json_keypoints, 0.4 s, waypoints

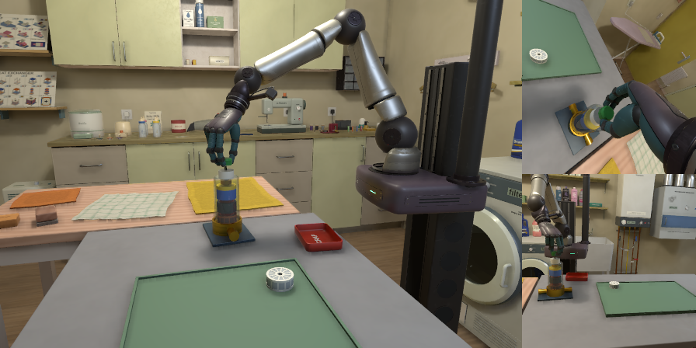R 557 70 1028, 0 1 -100, 67 74 1, 25, tips 15 26 124, 24 66 125, 7 66 125, -10 43 56, -22 42 51. Base. Camera 549 941 1187, -9 -97 -22, -100 10 0
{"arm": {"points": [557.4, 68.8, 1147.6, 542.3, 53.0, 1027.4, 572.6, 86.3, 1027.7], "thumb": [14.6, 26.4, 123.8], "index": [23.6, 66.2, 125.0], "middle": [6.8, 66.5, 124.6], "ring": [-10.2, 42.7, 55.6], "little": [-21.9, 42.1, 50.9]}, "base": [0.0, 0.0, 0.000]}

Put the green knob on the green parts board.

{"arm": {"points": [553.6, 149.4, 1155.2, 543.9, 138.8, 1035.2, 563.3, 161.6, 1035.3], "thumb": [15.6, 39.1, 120.7], "index": [22.4, 59.1, 123.2], "middle": [6.8, 60.3, 122.5], "ring": [-10.3, 43.0, 55.2], "little": [-21.4, 41.6, 51.3]}, "base": [-0.1, -0.1, 0.000]}
